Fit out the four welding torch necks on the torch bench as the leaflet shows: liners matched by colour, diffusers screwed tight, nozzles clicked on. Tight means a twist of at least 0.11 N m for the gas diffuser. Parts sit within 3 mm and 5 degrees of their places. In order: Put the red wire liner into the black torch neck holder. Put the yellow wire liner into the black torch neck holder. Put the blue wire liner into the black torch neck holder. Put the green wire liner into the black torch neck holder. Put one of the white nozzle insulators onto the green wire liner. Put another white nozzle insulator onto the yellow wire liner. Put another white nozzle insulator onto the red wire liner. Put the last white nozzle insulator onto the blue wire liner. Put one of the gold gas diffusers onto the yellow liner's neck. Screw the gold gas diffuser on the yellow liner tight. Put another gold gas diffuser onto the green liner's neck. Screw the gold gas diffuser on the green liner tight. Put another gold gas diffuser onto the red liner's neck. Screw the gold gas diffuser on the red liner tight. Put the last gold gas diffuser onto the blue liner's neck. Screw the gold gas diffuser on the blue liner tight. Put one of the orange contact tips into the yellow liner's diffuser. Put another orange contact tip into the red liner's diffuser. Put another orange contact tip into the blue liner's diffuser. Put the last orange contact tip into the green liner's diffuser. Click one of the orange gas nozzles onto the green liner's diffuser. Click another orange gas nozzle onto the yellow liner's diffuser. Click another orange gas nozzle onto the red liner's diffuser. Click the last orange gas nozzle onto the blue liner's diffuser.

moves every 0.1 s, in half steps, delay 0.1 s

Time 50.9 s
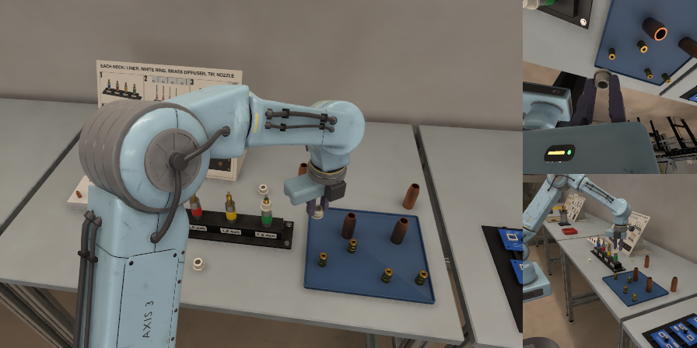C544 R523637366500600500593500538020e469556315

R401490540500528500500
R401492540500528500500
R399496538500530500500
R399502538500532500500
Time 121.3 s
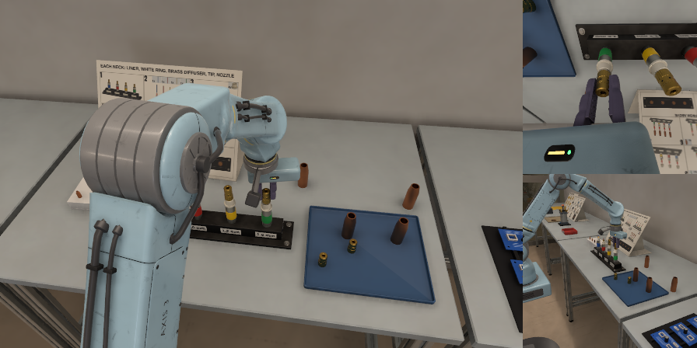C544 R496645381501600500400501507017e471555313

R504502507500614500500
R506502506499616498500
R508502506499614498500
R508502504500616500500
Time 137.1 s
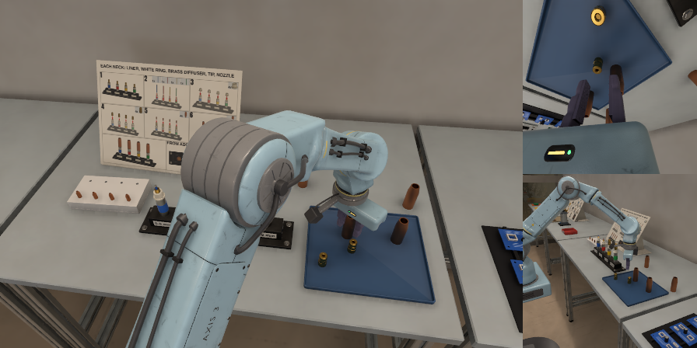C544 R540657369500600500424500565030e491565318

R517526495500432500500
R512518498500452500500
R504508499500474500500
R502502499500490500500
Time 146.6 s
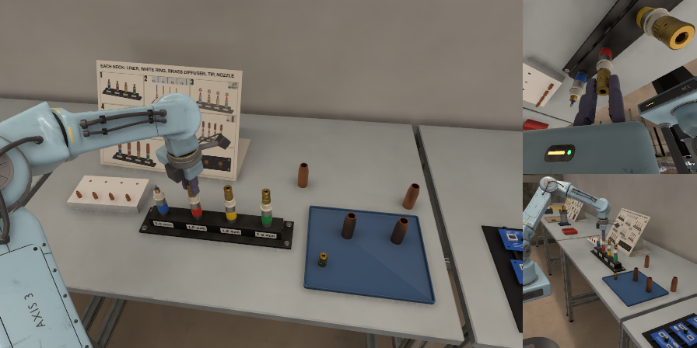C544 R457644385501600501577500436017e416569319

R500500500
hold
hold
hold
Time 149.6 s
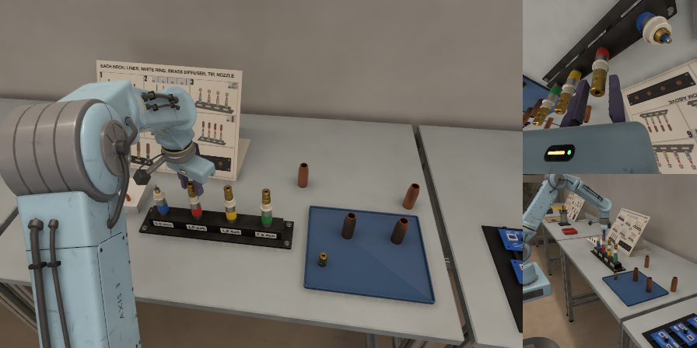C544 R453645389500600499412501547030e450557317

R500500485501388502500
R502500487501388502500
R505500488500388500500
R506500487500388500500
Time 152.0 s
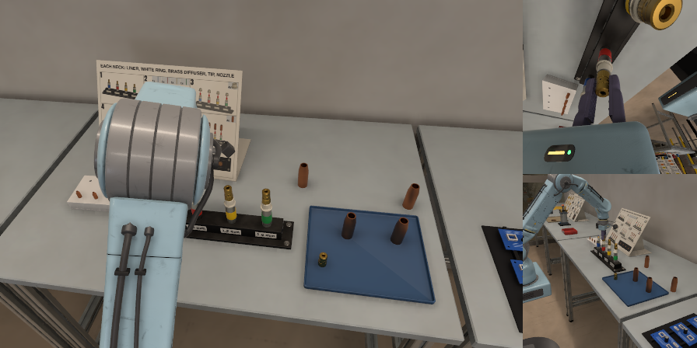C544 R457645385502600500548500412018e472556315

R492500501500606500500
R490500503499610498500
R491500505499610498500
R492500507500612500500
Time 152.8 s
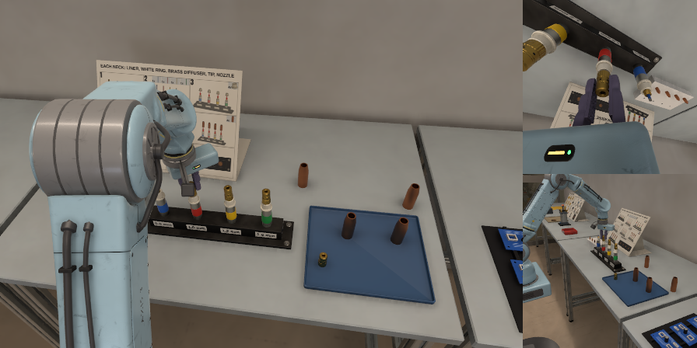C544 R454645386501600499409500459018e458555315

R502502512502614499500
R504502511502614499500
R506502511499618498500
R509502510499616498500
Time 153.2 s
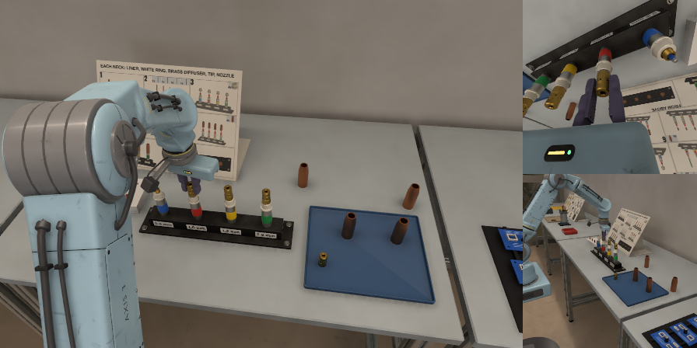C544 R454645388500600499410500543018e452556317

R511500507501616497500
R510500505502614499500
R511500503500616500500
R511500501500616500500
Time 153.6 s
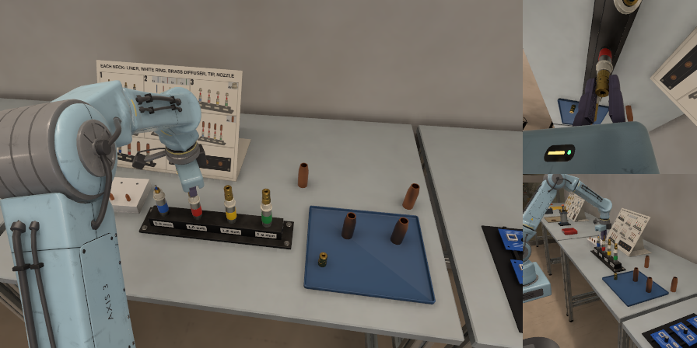C544 R455645389500600500474500597018e445557317

R512500498499618498500
R511500496501618497500
R509500495502614499500
R506500492502616499500
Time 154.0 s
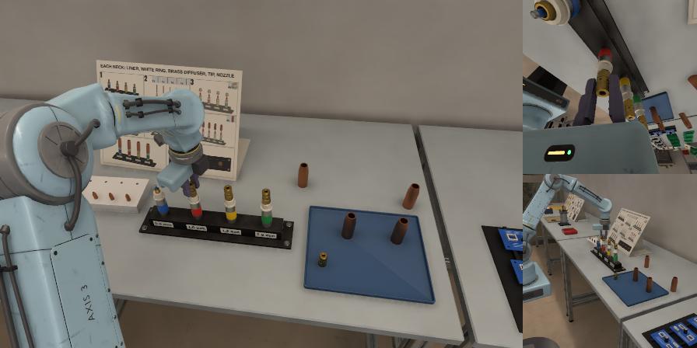C544 R457645389500600501567499574018e435560318

R505500490500616500500
R503500491500616500500
R501500489500614500500
R499500490499608498500
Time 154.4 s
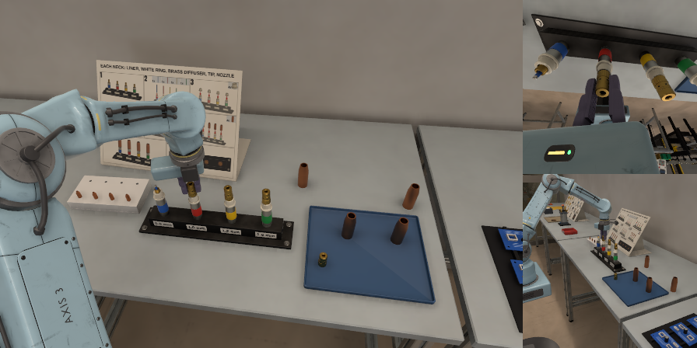C544 R458645387500600501600500507018e428562318

R498500492499598498500
R496500495502580499500e454528506
R497500497502560499500e452534507
R499500498499534498500
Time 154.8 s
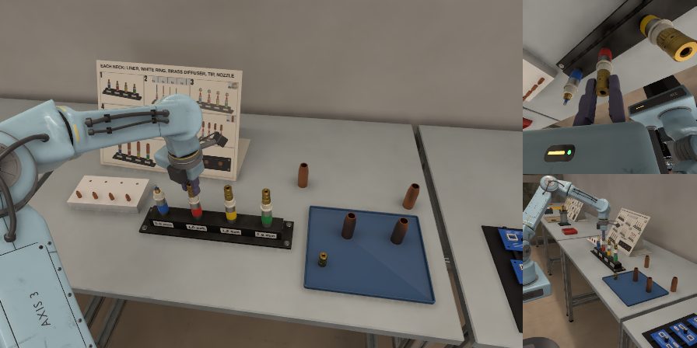C544 R457645386501600501582500443017e418567319

hold
R500500500
hold
R500500500500500500515
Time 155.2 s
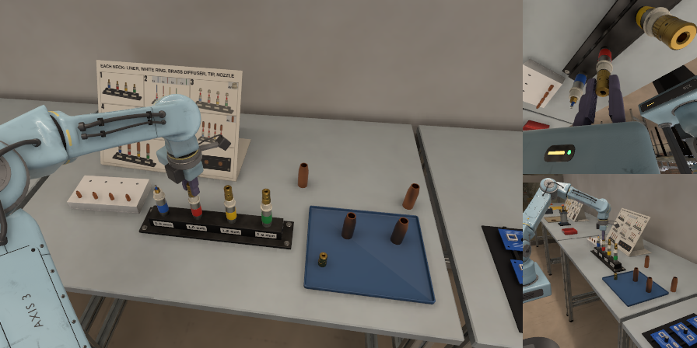C544 R457645385502600500576499435017e414571320

R500500500500500500512
hold
hold
hold
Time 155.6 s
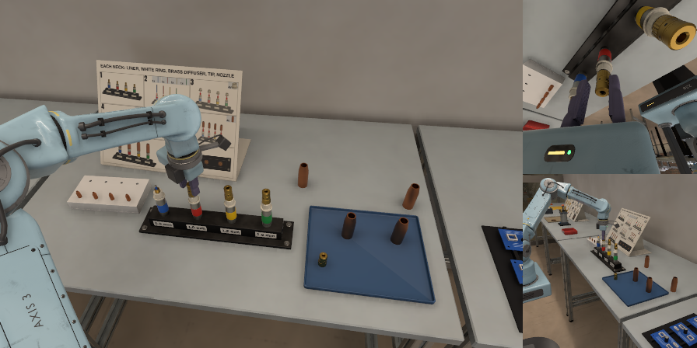C544 R457645385501600500576499435029e414570320

R504500499500492500500
R507500496500480500500
R510500497500462500500
R508500504500442500500
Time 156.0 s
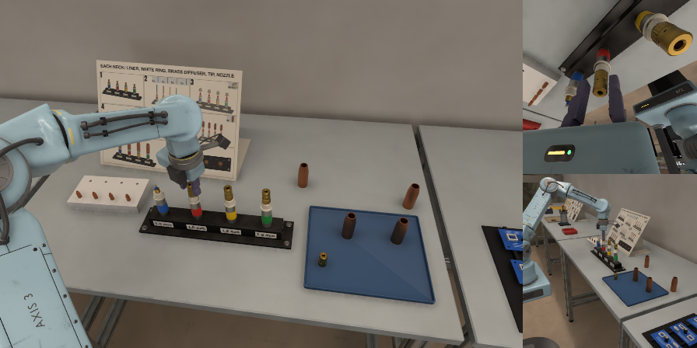C544 R458645385502600501586499448029e416568319

R505500509500420500500
R504500511500400500500
R502500514498390501500
R499500515498388501500
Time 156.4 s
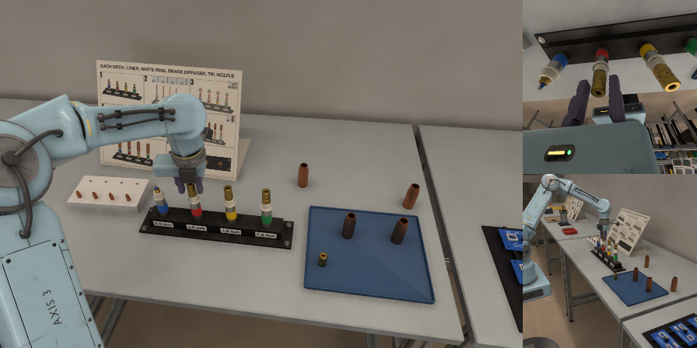C544 R459645387501600501600499506029e423565319

R494500514498388501500
R494498513500386500500
R493500511500386500500
R490500507498388501500
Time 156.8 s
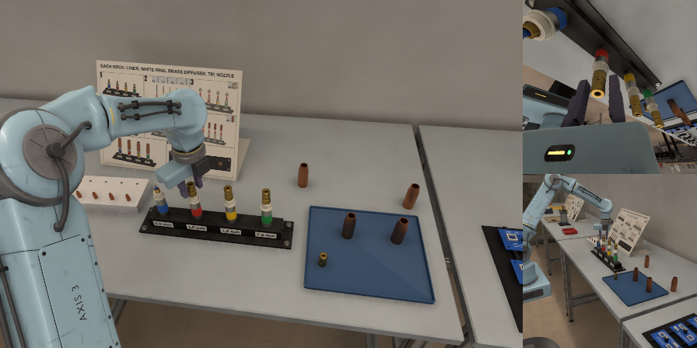C544 R458645390501600501561499579029e434561319

R487500504498388501500
R486500502498388501500
R485500500498386501500
R487500498501388502500
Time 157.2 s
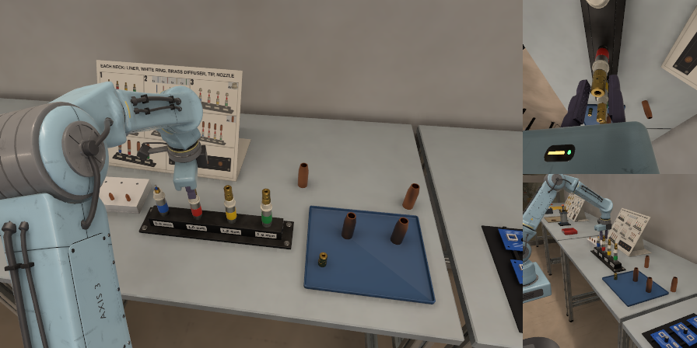C544 R456645391500600500481500598029e441559319

R487500494501388502500
R489500491500386500500
R490502488500386500500
R494500487500388500500
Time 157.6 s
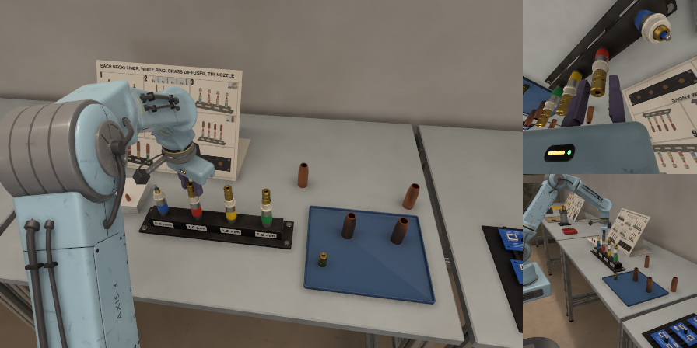C544 R453645389500600500413500550029e448557318

R498498486500388500500
R500500485500386500500
R502500487500386500500
R505500488500388500500
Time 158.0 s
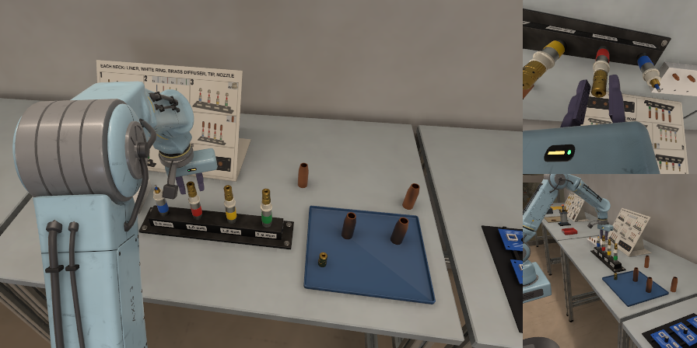C544 R453645386501600499406500467029e455555316

R507500489500392500500
R509500489500390500500e525494492
R512500492500392500500
R513500496500394500500
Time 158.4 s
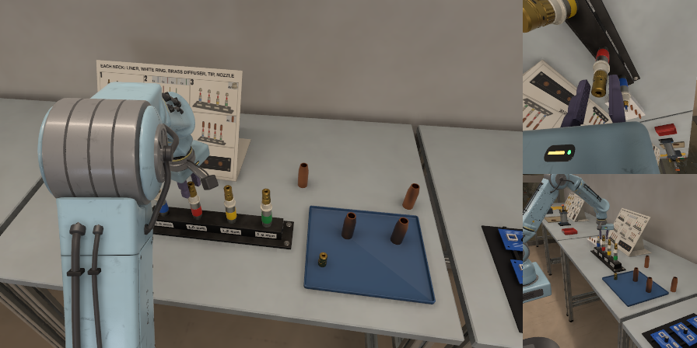C544 R454645384502600500461501408029e461554314

R515500500498394501500
R513500500498392501500
R511500503501400502500
R510500505501414502500
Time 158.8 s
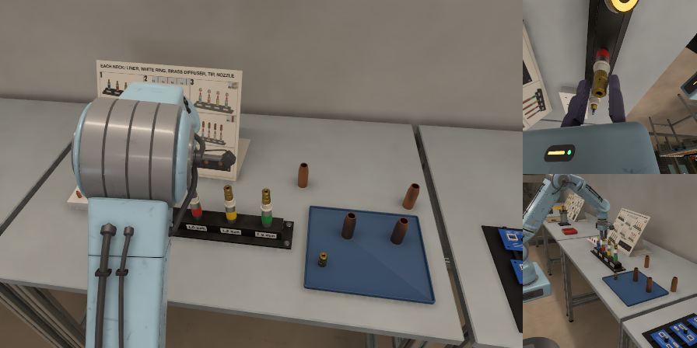C544 R458645384502600500547499412029e470555314

R506500506500434500500
R499500509500456500500
R496500508500474500470
hold
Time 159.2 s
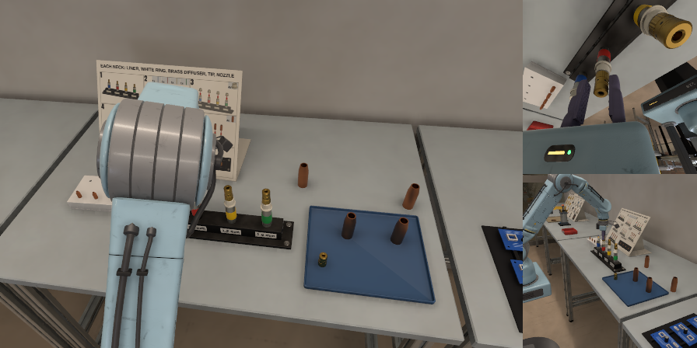C544 R458645385502600501575499434029e473556315

hold
hold
hold
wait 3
R497500499500518500500
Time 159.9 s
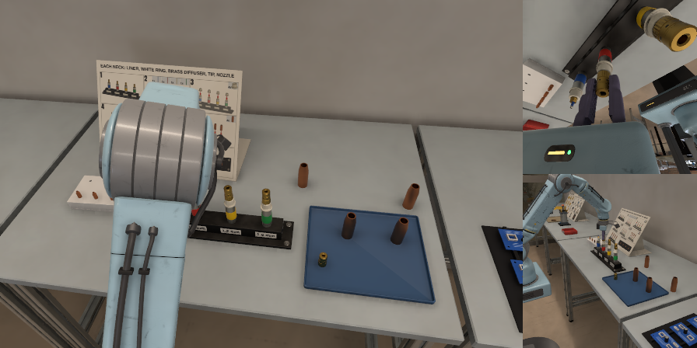C544 R458645386502600501576499435017e473557315

R497500499500538500500
R495500497500562500500
R493500498500582500500
R491500499500596500500
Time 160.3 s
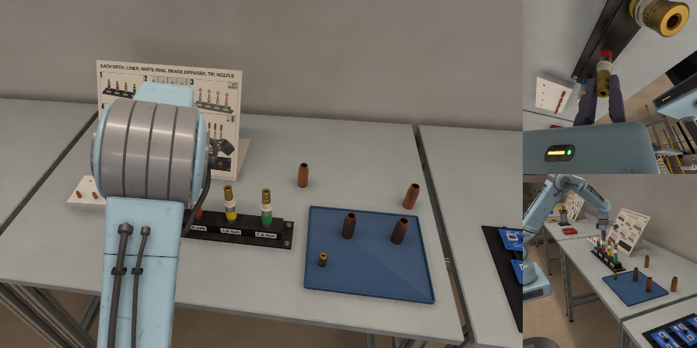C544 R458645385502600500556499417017e470556315

R490500501500606500500
R490500503499608498500
R489500506499610498500
R492500507500610500500
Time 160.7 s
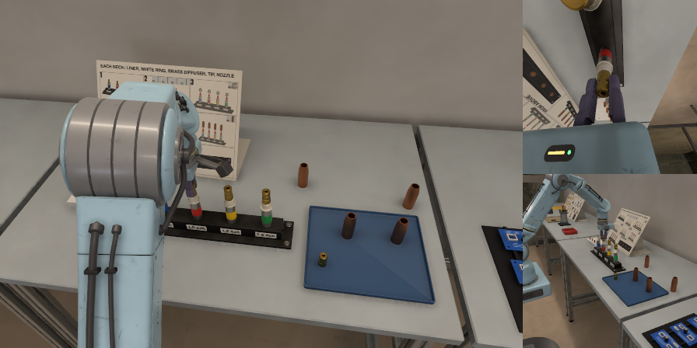C544 R456645385502600499482500402017e464555315

R492500509502612499500
R493500511501610497500
R495500512499610498500
R498500513500610500500
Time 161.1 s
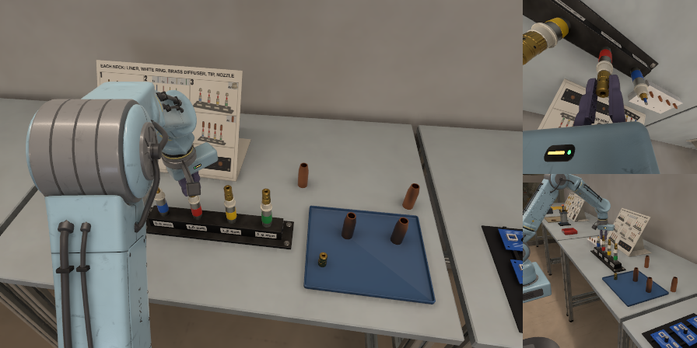C544 R454645386501600499414501448017e457555315

R500500513502610499500
R504500511502608499500
R506500513502610499500
R507500510501612497500
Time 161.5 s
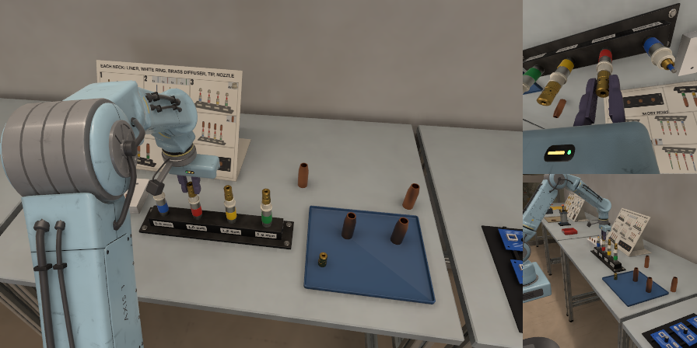C544 R454645388500600499404500528017e451556317

R509500510501608497500
R511500507501612497500
R512500505501612497500
R511500503500610500500
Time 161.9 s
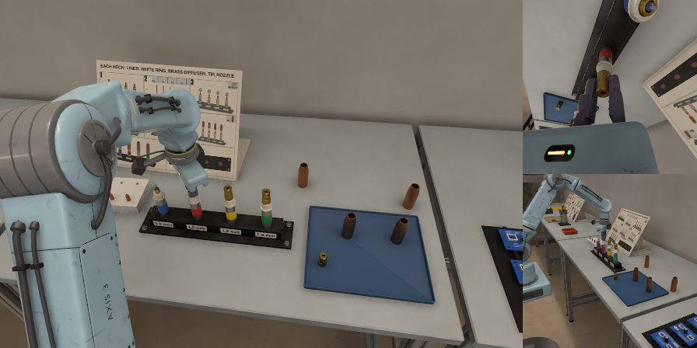C544 R455645389500600500457500590017e444558318

R513500500500610500500
R512500498501610497500
R511500496501612497500
R511500494500614500500
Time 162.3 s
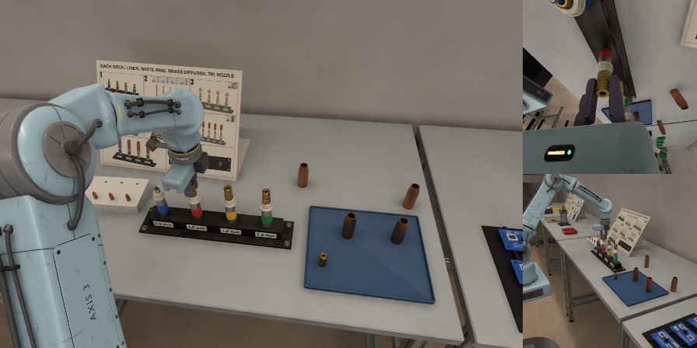C544 R457645389500600500538500593017e437559318

R508500493500612500500
R506500492501610497500
R503500491501608497500
R501500491499600498500e449524504
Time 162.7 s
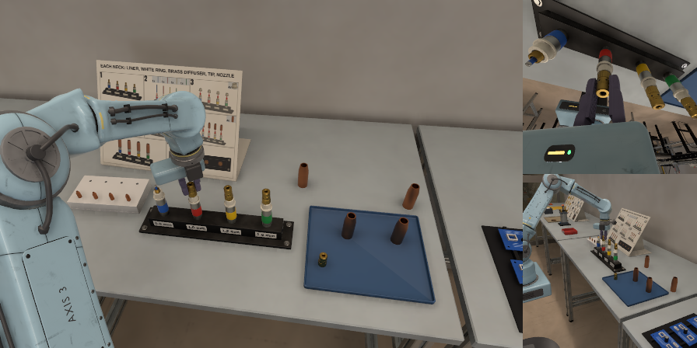C544 R458645388500600501595500532017e428562319

R501500491500590500500e453526504
R500500494502570499500
R498500494501548497500
R499500496499524498500
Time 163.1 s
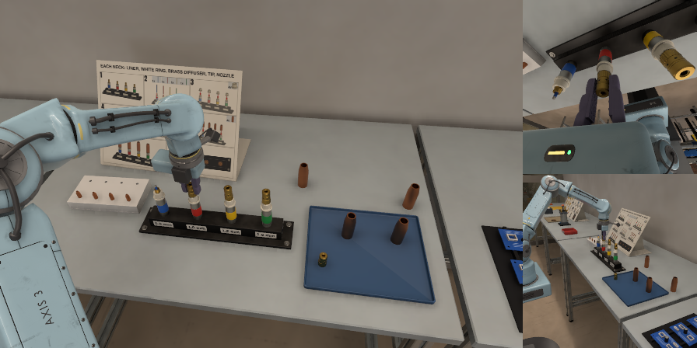C544 R458645386501600501594500466017e419567319

hold
R499500498500500500500
hold
hold
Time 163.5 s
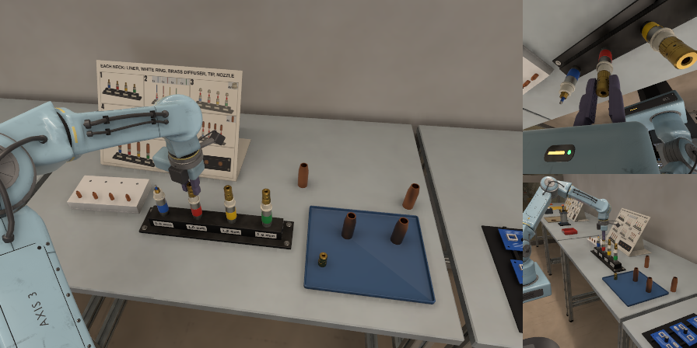C544 R458645386501600501590499456017e417568319

R499500498498508501500
R499500496498518501500
R499500496500520500500
R499500496500520500500
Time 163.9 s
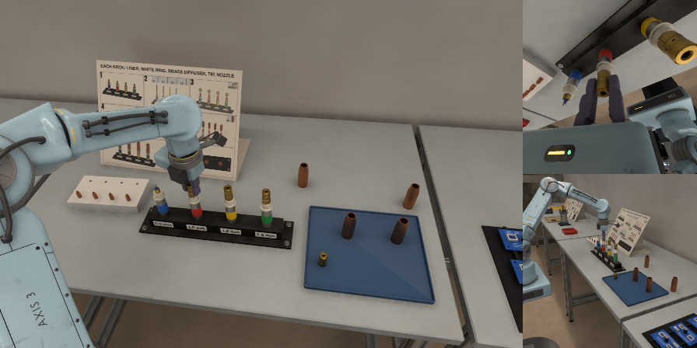C544 R457645386501600501584499446017e415569320

R499500496500522500500
R499500496500522500500e480516504
R499500496500520500500e471526509
R499500496500522500500e468532510
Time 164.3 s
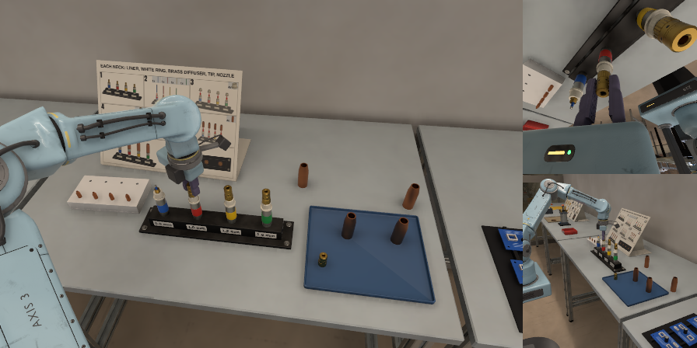C544 R457645386501600501575500434017e413571320

R499500496500522500500e468534510
R499500498500522500500e470536512
R499500498499522498500e472538511
R499500498499522498500e472540511
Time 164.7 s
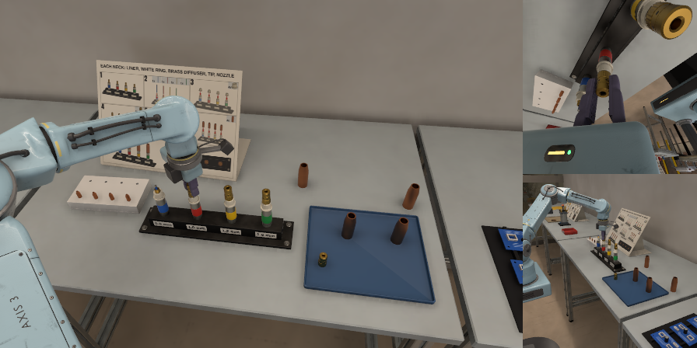C544 R457645385501600501563500422017e406579323

R499500498500522500500e475542512
R499498498500520500500e476540512
R499498498500516500500
R499498498500510500500e489520506
